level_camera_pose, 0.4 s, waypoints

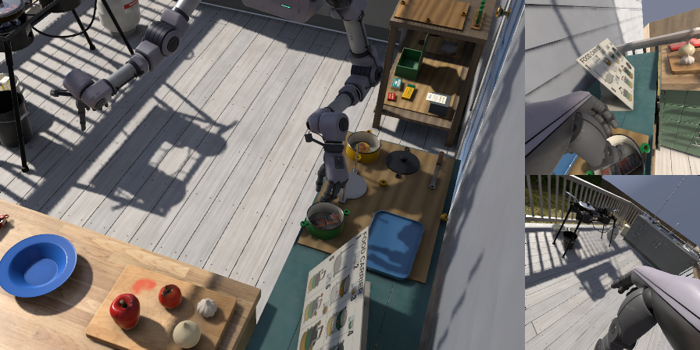R -584 1240 1501, -9 99 -9, -1 9 100, 96, tips 15 -12 123, 26 105 124, 5 106 125, -16 106 122, -40 102 103. L 195 1329 1238, -29 95 -10, -33 0 94, 27, tips 15 -27 124, 22 -69 125, 5 -68 125, -11 -40 66, -27 -38 59. Base. Camera 1500, 0 71 70, 100 -1 0
R354810625491599491499509600096t500500500i500500500m500500500r500500500l500500500 L549832559471595490467500594027t500500500i500500500m500500500r500500500l500500500 B500500500

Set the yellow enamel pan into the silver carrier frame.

L549832560471595490467499594029t500502500l500501500 B486440567
